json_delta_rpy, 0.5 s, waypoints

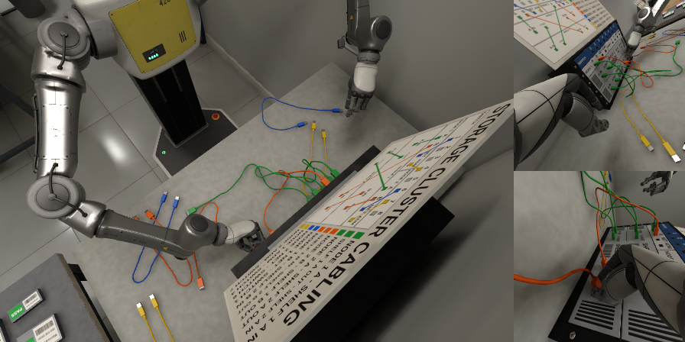R 757 -160 61, 71 3 -71, -1 100 2, 3, tips 16 37 134, 17 64 135, 7 48 68, -11 47 60. L 622 348 193, 14 -21 -97, -66 71 -25, 11, tips 15 -31 134, 16 -70 135, 7 -47 80, -11 -43 71. Base. Camera 830 -220 941, -29 24 -93, 65 76 -1

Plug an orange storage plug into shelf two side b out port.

{"right": {"position": {"x": 10.6, "y": -2.3, "z": 2.1}, "rotation": {"roll": -0.2, "pitch": -0.8, "yaw": 0.0}, "grip": 0.00, "thumb": {"thumb_x": 4.1, "thumb_y": 33.3, "thumb_z": -15.0}, "index": {"index_x": 6.8, "index_y": -33.3, "index_z": -16.6}, "middle": {"middle_x": 0.0, "middle_y": 0.0, "middle_z": 0.2}, "ring": {"ring_x": 0.0, "ring_y": 0.0, "ring_z": 0.1}}, "left": {"position": {"x": 1.1, "y": 0.3, "z": -0.9}, "rotation": {"roll": 0.0, "pitch": 0.1, "yaw": 0.0}, "thumb": {"thumb_x": -0.4, "thumb_y": -0.2, "thumb_z": 0.0}, "index": {"index_x": 0.1, "index_y": 0.4, "index_z": 0.7}, "middle": {"middle_x": 0.1, "middle_y": -0.1, "middle_z": -0.6}, "ring": {"ring_x": -0.1, "ring_y": 0.3, "ring_z": -0.6}}}
